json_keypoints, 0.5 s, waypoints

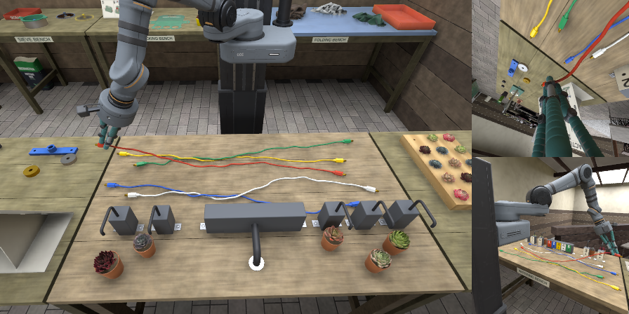R 489 -477 179, -6 -54 -84, 17 82 -54, 13. Base. Camera 1082 -66 719, -69 2 -72, 3 100 0
{"arm": {"points": [495.3, -412.9, 279.6, 485.6, -491.1, 187.6, 491.5, -463.5, 169.6]}, "base": [0.0, 0.0, 0.000]}

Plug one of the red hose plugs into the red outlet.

{"arm": {"points": [478.2, -349.9, 370.0, 502.5, -411.1, 269.2, 500.3, -393.5, 260.0]}, "base": [0.0, 0.8, 0.000]}
